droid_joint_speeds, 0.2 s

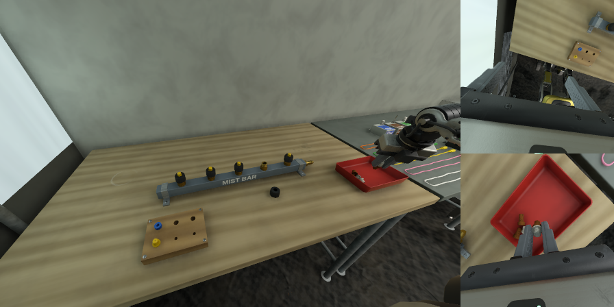R joints 103 103 -99 87 -102 73 -156, 336 -662 85, 29 -23 -93, -63 -78 0, 17. L joints -17 137 43 86 135 -106 28, 380 299 373, 0 0 -100, 0 -100 0, 110. Torso joints 374. Base. Head -20 34. Camera 123 -30 415, 77 -28 -57, -34 -94 0

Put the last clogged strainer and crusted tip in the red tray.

[-0.18, -0.11, -0.27, -0.08, 0.05, -0.43, 0.12, 0.90, 0.00, 0.00, 0.00, 0.00, 0.00, 0.00, 0.00, 0.00, 0.000, 0.000, 0.000, 0.00, 0.00, 0.00]
